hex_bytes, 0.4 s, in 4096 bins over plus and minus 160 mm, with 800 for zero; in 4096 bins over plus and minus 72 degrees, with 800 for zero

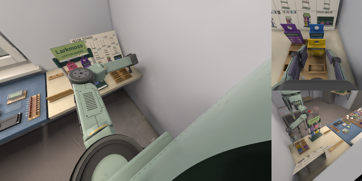R -124 517 726, -42 65 63, 83 0 56, 60. Base. Camera 591, 0 77 63, 100 0 0

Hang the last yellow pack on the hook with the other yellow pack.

7FF7FB84F7FE8097FA801800800800
